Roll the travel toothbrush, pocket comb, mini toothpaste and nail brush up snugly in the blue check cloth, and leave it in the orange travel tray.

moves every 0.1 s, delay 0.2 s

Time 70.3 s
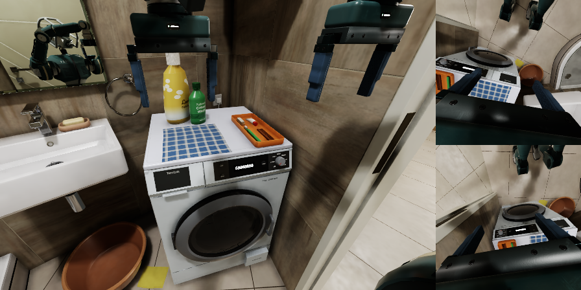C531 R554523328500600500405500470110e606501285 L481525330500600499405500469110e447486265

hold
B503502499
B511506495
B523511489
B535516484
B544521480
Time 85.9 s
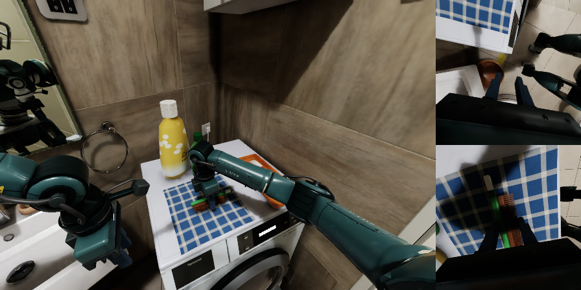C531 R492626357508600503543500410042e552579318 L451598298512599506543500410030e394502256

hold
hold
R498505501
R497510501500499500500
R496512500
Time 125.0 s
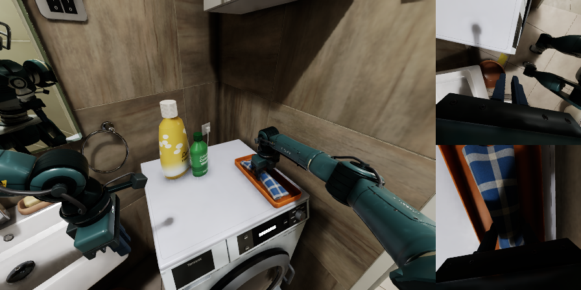C531 R550629395504599510589492544049e573567320 L449597301512599506543500410014e389509257

hold
hold
hold
R500498500
R501488499
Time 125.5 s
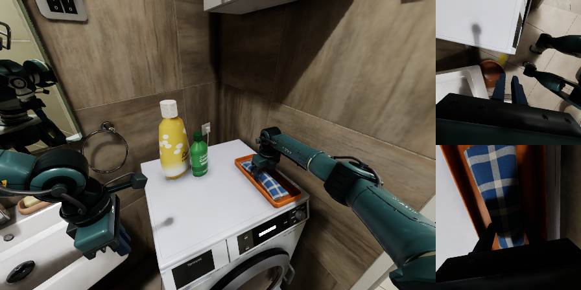C531 R549630395501600508589495545057e573567320 L449597301512599506543500410014e389509257

R501477499
R500467499 L500500500
R500463496
R501463485500500501500
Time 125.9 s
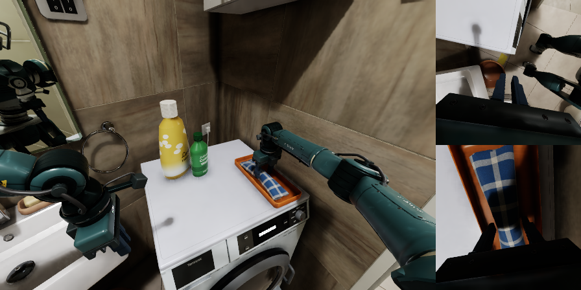C531 R549623395501600508589495545057e575565320 L449597301512599506543500410014e389509257

R501466474499500502500
R502470466498500502500
R501473463498500502500
R501479468498500502500
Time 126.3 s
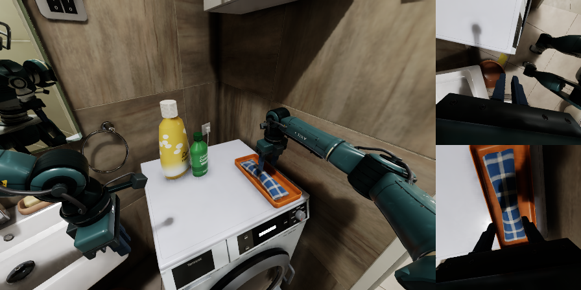C531 R549608387500600508589497545057e584561318 L449597301513599506543500410014e389509257

R501485477499500502500
R501493489
R500498496
hold
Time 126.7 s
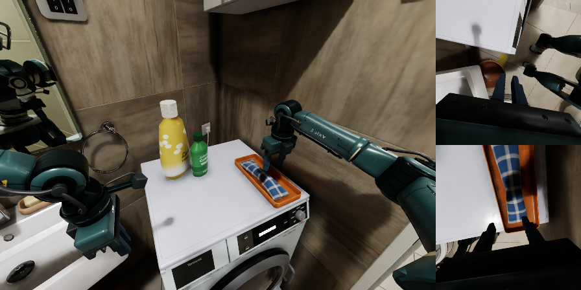C530 R550599376497600507590499545057e594559313 L449597301513599506543500410014e389509257

hold
hold
hold
hold
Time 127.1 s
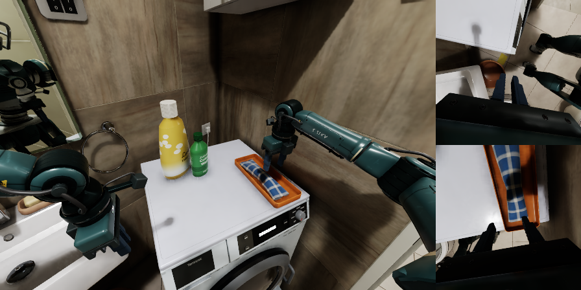C531 R550599375497600507590500544057e595559312 L449597301513599506543500410014e389509257

hold
hold
hold
hold
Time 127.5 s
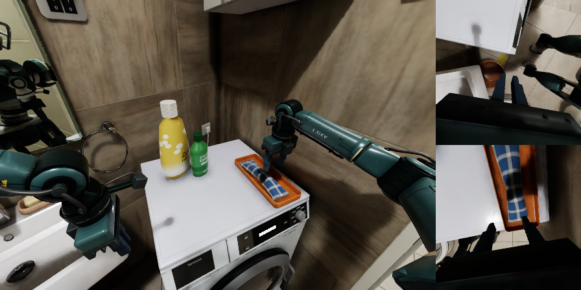C531 R550599375497600507590500545057e595559312 L449597301512599506543500410014e389509257

done
